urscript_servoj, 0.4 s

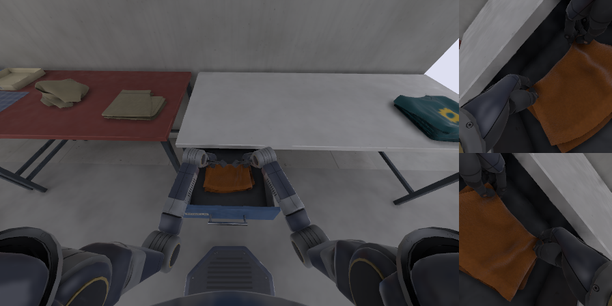R joints 11 22 -32 81 7 -70 9, 527 -92 692, -12 -3 -99, 97 23 -12, 0, tips 21 76 103, 21 90 125, 4 86 125, -12 86 122, -27 88 109. L joints -9 19 -4 81 1 -70 1, 527 94 692, -12 2 -99, -97 22 12, 0, tips 22 -75 104, 21 -89 125, 4 -86 125, -12 -86 121, -28 -88 109. Torso joints 509. Base. Head 0 52. Camera 109 0 1363, 62 0 -78, 0 -100 0
servoj([0.1900, 0.3819, -0.5660, 1.4112, 0.1269, -1.2135, 0.1522]) # right
rq_move(255) # right
set_thumb([0.021, 0.076, 0.103]) # right
set_index([0.021, 0.090, 0.125]) # right
set_middle([0.004, 0.086, 0.125]) # right
set_ring([-0.012, 0.086, 0.122]) # right
set_little([-0.027, 0.088, 0.109]) # right
servoj([-0.1625, 0.3367, -0.0769, 1.4147, 0.0210, -1.2229, 0.0132]) # left
rq_move(255) # left
set_thumb([0.022, -0.075, 0.104]) # left
set_index([0.021, -0.089, 0.125]) # left
set_middle([0.004, -0.086, 0.125]) # left
set_ring([-0.012, -0.086, 0.121]) # left
set_little([-0.028, -0.088, 0.109]) # left
set_torso([0.509])
set_base([0.000, 0.000, 0.0000])
set_head([0.0003, 0.9001])

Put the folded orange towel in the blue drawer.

servoj([0.1921, 0.3756, -0.5667, 1.4180, 0.1214, -1.2072, 0.1518]) # right
rq_move(52) # right
set_thumb([0.009, -0.011, 0.120]) # right
set_index([0.021, 0.085, 0.126]) # right
set_middle([0.004, 0.087, 0.126]) # right
set_ring([-0.012, 0.090, 0.122]) # right
set_little([-0.027, 0.091, 0.109]) # right
servoj([-0.1630, 0.3300, -0.0776, 1.4190, 0.0182, -1.2129, 0.0142]) # left
rq_move(55) # left
set_thumb([0.009, 0.007, 0.121]) # left
set_index([0.021, -0.086, 0.126]) # left
set_middle([0.004, -0.090, 0.125]) # left
set_ring([-0.012, -0.091, 0.122]) # left
set_little([-0.027, -0.090, 0.109]) # left
set_base([0.000, 0.000, 0.0003])
set_head([-0.0017, 0.8999])
